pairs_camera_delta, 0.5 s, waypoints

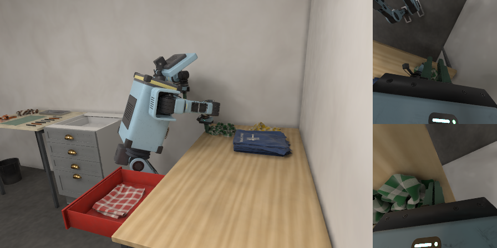R 172 57 1916, 13 92 38, -84 -10 53, 2. L -11 -193 1911, 6 96 29, 19 -29 94, 15. Base. Camera 1448, -5 -96 -29

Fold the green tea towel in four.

R: position x=-2 y=-13 z=-7 rotation rx=+0.2 ry=-0.1 rz=+0.5 grip=-2 | L: position x=+0 y=+0 z=+1 | base forward=+0 left=+0 turn_left=+0.0
